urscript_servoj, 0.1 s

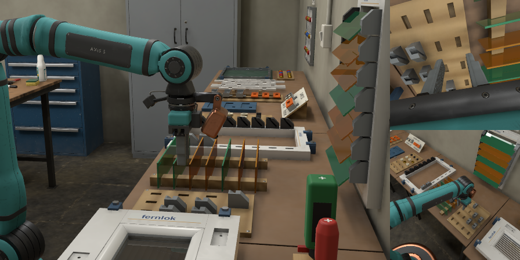R joints 26 -7 106 1 80 -9, 532 -228 115, 1 1 -100, 29 96 1, 38. Base. Camera 393 -1343 483, 14 96 -26, 99 -15 -1
servoj([0.4568, -0.1220, 1.8578, 0.0123, 1.4004, -0.1623])
rq_move(167)
set_base([0.000, 0.000, 0.0000])

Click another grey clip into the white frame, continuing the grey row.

servoj([0.5720, -0.1001, 1.8406, 0.0036, 1.3958, -0.2771])
